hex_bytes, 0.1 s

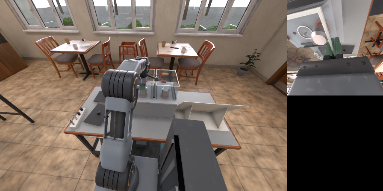R -9 471 589, 0 100 1, -9 1 -100, 3. Base. Head -83 43. Camera 1529, 0 68 73, 100 0 0

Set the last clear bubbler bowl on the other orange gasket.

800800800800800800D76800800800800800
